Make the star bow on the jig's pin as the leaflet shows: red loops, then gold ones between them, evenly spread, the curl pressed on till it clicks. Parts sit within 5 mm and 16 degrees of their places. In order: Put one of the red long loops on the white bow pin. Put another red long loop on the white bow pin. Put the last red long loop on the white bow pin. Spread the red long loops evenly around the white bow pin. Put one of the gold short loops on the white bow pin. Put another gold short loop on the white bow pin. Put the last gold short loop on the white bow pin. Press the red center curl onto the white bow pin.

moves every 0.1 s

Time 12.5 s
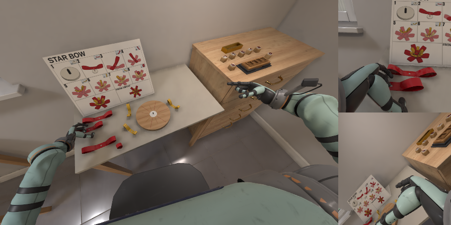C557 R561573321400507501504534594061t513489603i513589604m505537563e627578230 L404637310550571550575495434035t512494594i513428595m505463563e400611198

L500505498
L502502495
L504500492
L505500489
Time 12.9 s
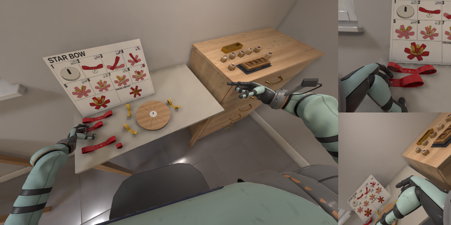C557 R561573321400507501504534594061t513489603i513589604m505537563e627578230 L405638308550571551575495434036t512494594i513427595m505463563e401611197

L505500487
L504499490
L503498494500501500500
L500497497500505500500
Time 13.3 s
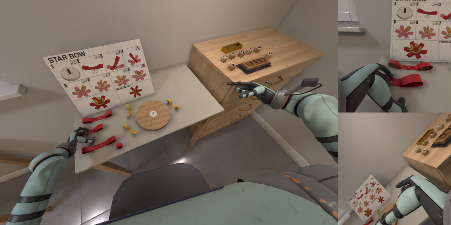C557 R561573321400507501504534594061t513489603i513589604m505537563e627578230 L406638305550571550574496433036t512494594i513427595m505463563e402611193

L497497498500509500500
L496497498501514501500
L496496498502517501500
L495496498502517501500
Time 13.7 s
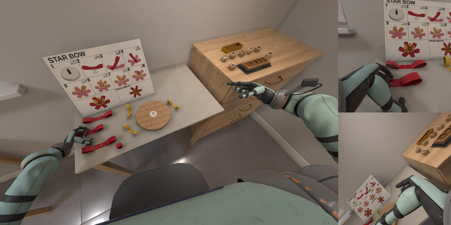C557 R561573321400507501504534594061t513489603i513589604m505537563e627578230 L406637304558571541560497420036t512494594i513428595m505463563e389601193

L495496498502516501500
L496496499502513501500
L496496499501509500500
hold
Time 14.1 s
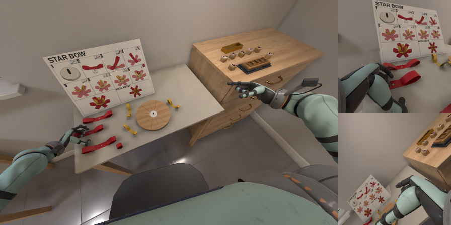C557 R561573321400507501504534594061t513489603i513589604m505537563e627578230 L404636303564571531543500410036t512494594i513428595m505463563e377586198

L499498499500501500500
hold
hold
L500500502500501500500t501495497i501505497
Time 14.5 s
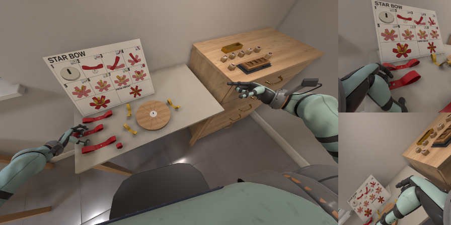C557 R561573321400507501504534594061t513489603i513589604m505537563e627578230 L404636303564571530543500409036t512494594i513428595m505463563e376585199

L499501504t501490497i501510497
L498500505500502500500t500496500i500504499m500500499
L497501505t500502499i500499499m501500500
L498501505500502501500t500497499i500502499m501500500
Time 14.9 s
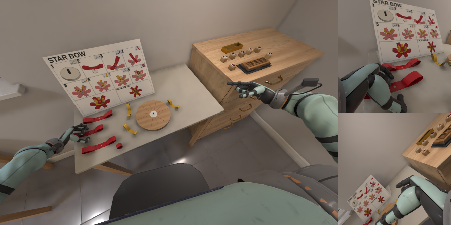C557 R561573321400507501504534594061t513489603i513589604m505537563e627578230 L403637305565571528540500408028t513489592i513433592m505463562e375585202

L499501504t500499500i501507498
L499502502500501500500t501492499i502513496m500500497
L499502501t501497499i500501500m499500500
L499503500t500495498i500502500m499500500
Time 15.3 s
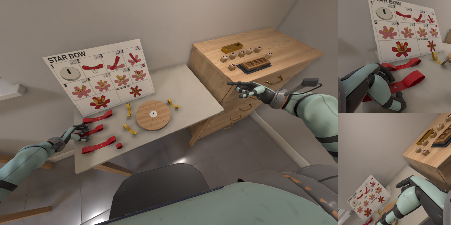C557 R561573321400507501504534594061t513489603i513589604m505537563e627578230 L402639307565571527538500408018t514483591i514441590m505463561e375585204

L500502499t500500499i499495502m500500502
L500501499t500501500m500500501
hold
Lt499502501
Li500497501
Lt499499500i500501501
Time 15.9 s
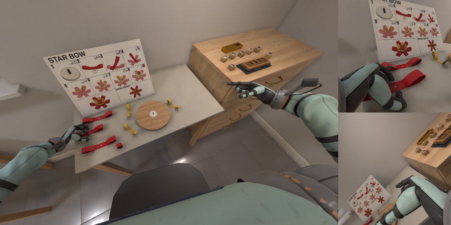C557 R561573321400507501504534594061t513489603i513589604m505537563e627578230 L402639307565571527539500408019t515483590i514439591m505463562e375586204

Lt499496500i500504501
Lt500496500
Lt500496500i500505500
L501500499t500497500i501505500
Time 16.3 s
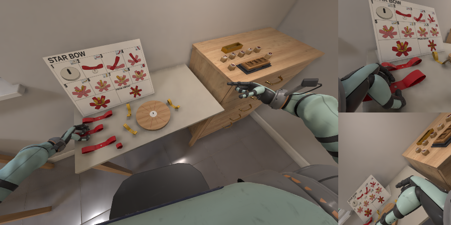C557 R561573321400507501504534594061t513489603i513589604m505537563e627578230 L402639307565571527539500408013t515479590i514444591m505463562e375586204

Lt500497500
Li500504500
Lt499501500i500501500
Lt499498499i500504498m500500498
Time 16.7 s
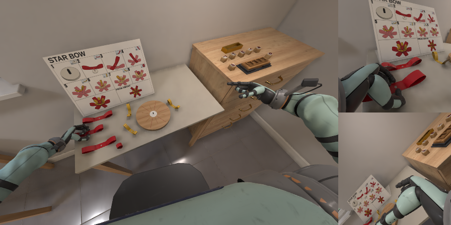C557 R561573321400507501504534594061t513489603i513589604m505537563e627578230 L402639307565571527539500408011t515478591i515446592m505463562e375586204

Lt500494498i501507497m500500497
L500499499t500493498i501507497
L500492499t500492497i501509497m500500497
L502483499
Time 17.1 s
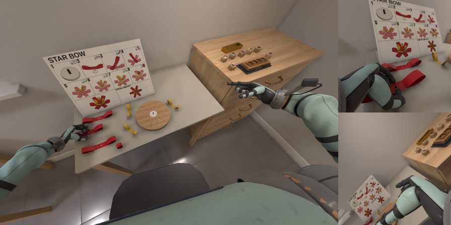C557 R561573321400507501504534594061t513489603i513589604m505537563e627578230 L403637307565571527539500408010t515478591i515446592m505463559e375585204

L508474502t500494498i501506498m500500497
L517471505t500495498
L531481509t500496498i501505498m500500497
L543492513t500495497i501506497
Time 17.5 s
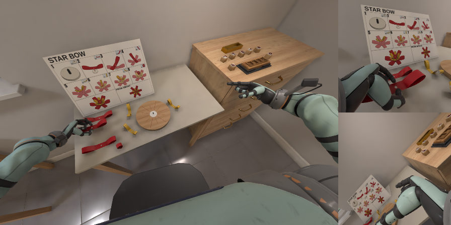C557 R561573321400507501504534594061t513489603i513589604m505537563e627578230 L413629310565571527539500408010t515478591i515446592m505463555e375585205

L547496516m500500498
L548497516501499500500m500499498
L548497515t499497499i501505498m500499499
L548497515
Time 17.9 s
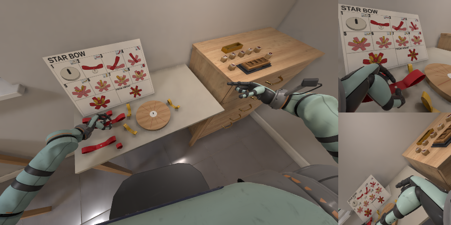C557 R561573321400507501504534594061t513489603i513589604m505537563e627578230 L434628317565571528539500408011t515478591i515446592m505462553e386603213

L548496515m500500501
L548496515500499500500t500496498
L548497515t500497498
L548497515t500496498
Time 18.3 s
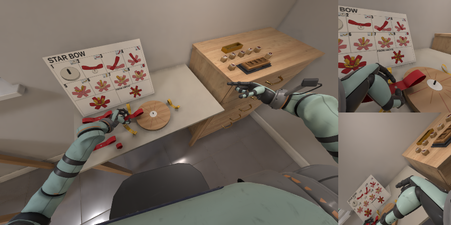C557 R561573321400507501504534594061t513489603i513589604m505537563e627578230 L456627324564571528540500408011t515478591i515446592m505463554e402615225

L548497515i501506497
L547497515t500495498m500500499
L545497514500499499500t500494497i501507496
L540498512t500493497i501508496
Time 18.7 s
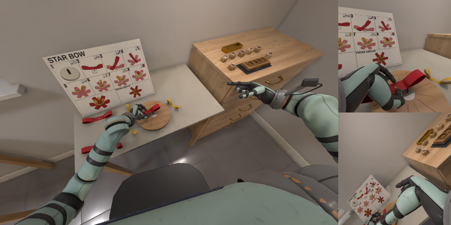C557 R561573321400507501504534594061t513489603i513589604m505537563e627578230 L474627330564571529541500409011t515478591i515446592m505463554e419620236

L527503508t500492496m500500499
L514508503i502509496
L505505500t500493497i501508497
Lt500496498i501505498
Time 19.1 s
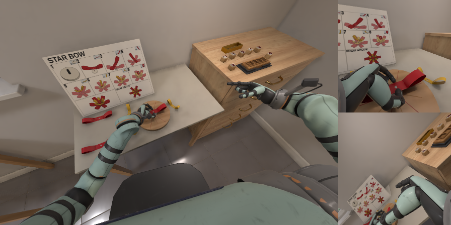C557 R560573321400507501504534594061t513489603i513589604m505537563e627578230 L483629333564571529541500409011t515478591i515446592m505463553e426621238

L499499499t500497498
Lm500500501
hold
Lm500500502
L498499499500500501500
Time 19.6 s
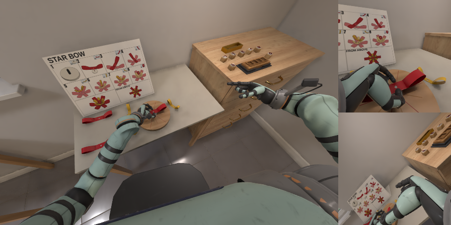C557 R560573321400507501504534594061t513489603i513589604m505537563e627578230 L483629333565571529541500409011t515478591i515446592m505463554e426621238

L497500499
L498501499499500501500
L499503499
L499504499e495499501
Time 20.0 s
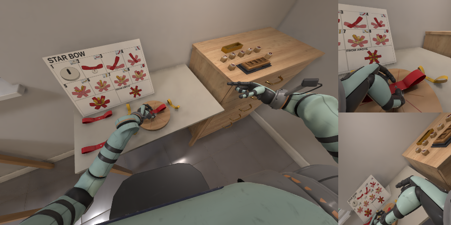C557 R561573321400507501504534594061t513489603i513589604m505537563e627578230 L482630333563572528541500409011t515478591i515446592m505463555e426621238

L499505499e495499500
L499505499e498500499
L499506499e500500498
L499505499e500500498
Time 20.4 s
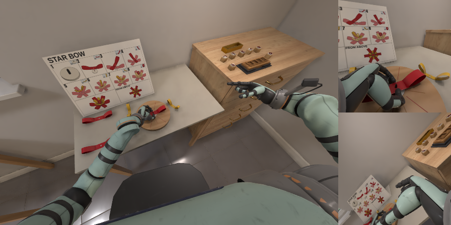C557 R560573321400507501504534594061t513489603i513589604m505537563e627578230 L482634333563572528541500409011t515478591i515446592m505463555e425621238

Le500500499
hold
hold
Lt500498499i500503499
Lt500499500i500501500
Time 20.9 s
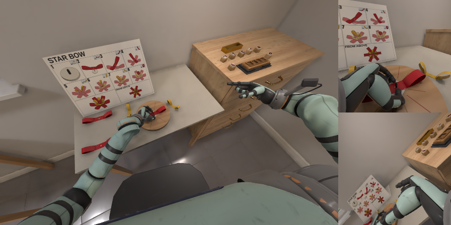C557 R560573321400507501504534594061t513489603i513589604m505537563e627578230 L482634333563572528541500409011t515478591i515446592m505463555e425621238

Lt500501500i500499500
Lt500502500i500498500
Lt500503500i500497500
Lt499505500i499494500m500501503
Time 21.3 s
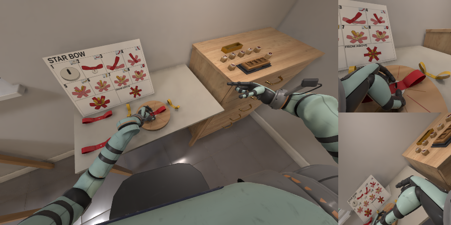C557 R560573321400507501504534594061t513489603i513589604m505537563e627578230 L482634333563572528541500409014t515480591i515443592m505463555e425621238

Lt499503499i499495499m500500505
Lm500500505
Li500498499m500500504
hold
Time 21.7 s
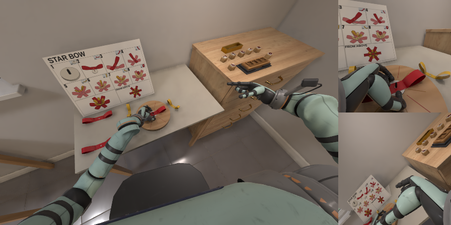C557 R560573321400507501504534594061t513489603i513589604m505537563e627578230 L482634333563572528541500409019t514482590i514439591m505463561e425621238

L500493499m500500502
L500483499m500500501
L496477496i500501500
L489474492
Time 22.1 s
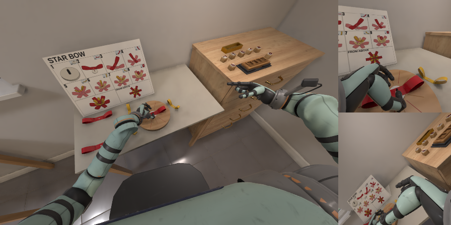C557 R560573321400507501503534594061t513489603i513589604m505537563e627578230 L481627332563572528541500409018t514482590i514439591m505463562e425621239

L479479485
L467490476501500500500
L459498469e464496466
L456500468
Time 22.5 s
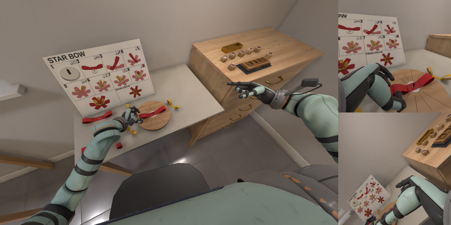C557 R560573321400507501503534594061t513489603i513589604m505537563e627578230 L466623321563572529541501409018t514482590i514440591m505463562e415620229

L456500468
L457500468500500499500
L456500468
L456500468
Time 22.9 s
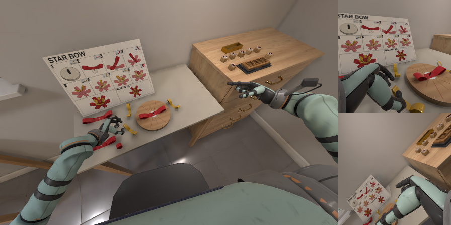C557 R561573321400507501503534594061t513489603i513589604m505537563e627578230 L446624308564571529541500409018t514482590i514440591m505463562e399613211

L456500468
L456500468
L459503470
L463508473
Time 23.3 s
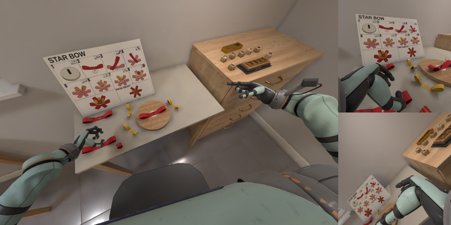C557 R561573321400507501503534594061t513489603i513589604m505537563e627578230 L428625295564571529541500409018t514482590i514440591m505463562e386597192

L473512480
L486517490
L496514497
L500506499
